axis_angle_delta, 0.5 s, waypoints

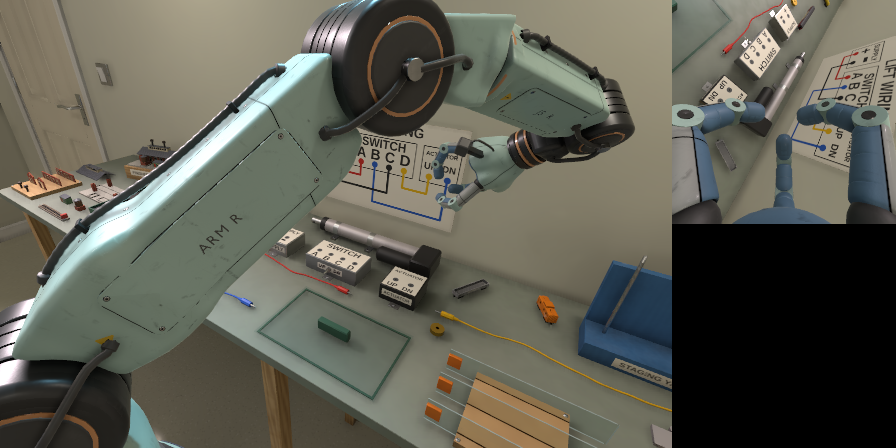R 567 -138 1132, 17 75 -64, 91 13 39, 34, tips 0 -29 134, 20 11 133, -20 11 133. Base. Camera -55 -287 1391, 74 45 -49, 53 -85 2

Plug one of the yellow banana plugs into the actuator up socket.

position: 1.2 -8.6 -10.9; rotation: -0.86 0.15 0.48 10.5; gripper: 2.3; thumb: 0.0 0.8 -0.2; index: -0.4 -0.2 -0.2; middle: 0.4 -0.2 -0.2
base: 0.0 0.0 0.0
